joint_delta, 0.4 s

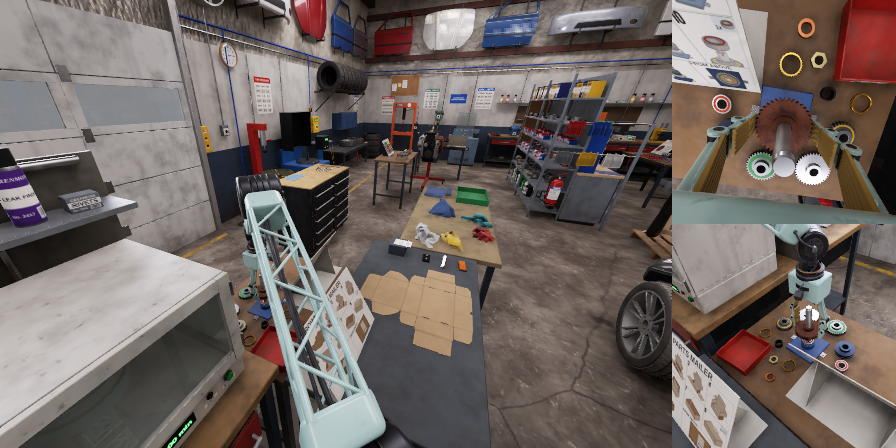R joints 43 69 64 0 47 -43, 766 -677 126, 0 0 -100, -1 100 0, 105. Torso joints 287. Camera 17 125 989, 36 -83 -43, -92 -40 0

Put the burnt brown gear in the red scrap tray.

R500434503501566499487
